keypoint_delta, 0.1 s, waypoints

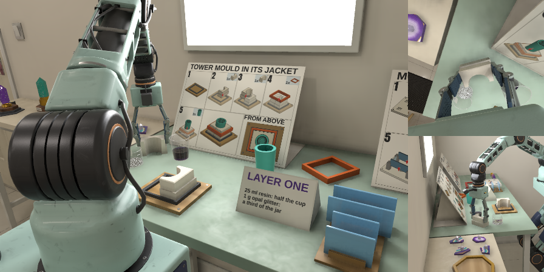R -194 383 995, 0 100 0, 99 0 15, 79. Base. Camera 1230, -2 36 93, 100 6 0

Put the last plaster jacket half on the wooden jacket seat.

R500430489511500505489500499 B500500500
